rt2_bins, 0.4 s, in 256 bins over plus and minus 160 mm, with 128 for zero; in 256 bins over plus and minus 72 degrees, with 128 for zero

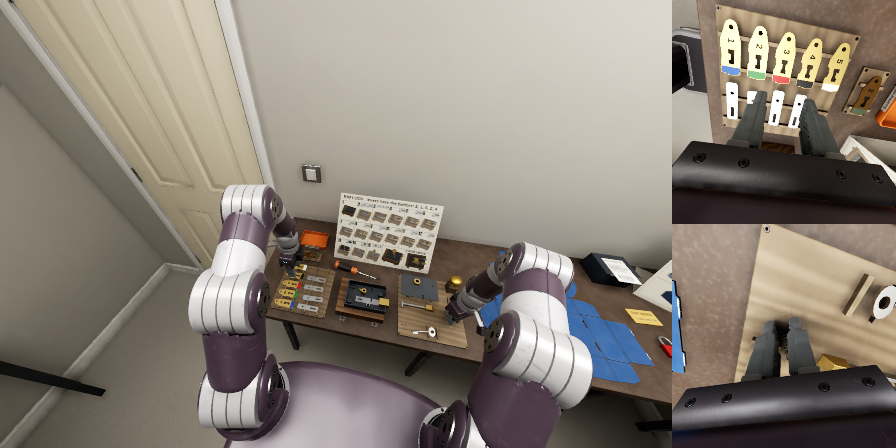R 441 -325 927, 1 0 -100, -48 88 0, 15. L 459 277 1032, 0 0 -100, 100 2 0, 38. Base. Camera 23 17 1748, 69 15 -70, 22 -98 0

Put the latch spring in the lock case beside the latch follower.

0 129 129 125 128 128 128 215 128 128 128 128 128 128 151 128 128 128
